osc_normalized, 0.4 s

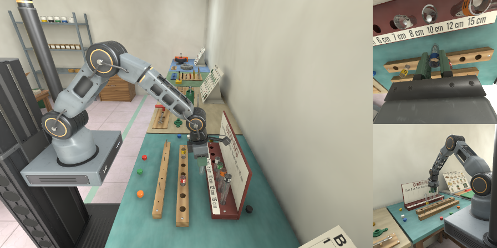R 582 -58 911, 17 -1 -98, -2 -100 1, 21. Base. Camera 496 -596 1388, 3 87 -50, 100 -2 2

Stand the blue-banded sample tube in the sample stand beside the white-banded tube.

[0.333, 0.475, -0.025, 0.008, 0.009, 0.011, 0.63, 0.000, 0.000, 0.000]
